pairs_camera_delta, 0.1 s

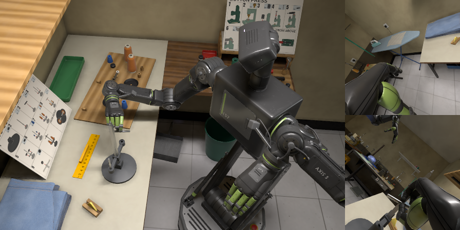R -228 78 1417, 5 100 4, 29 2 -96, 0, tips 18 36 106, 19 53 108, 6 45 63, -10 43 56, -22 42 51. L 202 227 954, -2 65 76, 80 -45 41, 96, tips 15 12 123, 21 -106 124, 4 -106 125, -13 -107 122, -28 -104 102. Base. Camera 1311, 2 -66 -75

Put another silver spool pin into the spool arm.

R: position x=+0 y=+0 z=+1 rotation rx=-2.3 ry=-7.0 rz=+5.3 thumb thumb_x=+0 thumb_y=+4 thumb_z=-2 index index_x=+0 index_y=-4 index_z=-3 middle middle_x=+0 middle_y=+0 middle_z=+0 ring ring_x=+0 ring_y=+0 ring_z=+0 little little_x=+1 little_y=+0 little_z=+0 | L: position x=+0 y=-1 z=+0
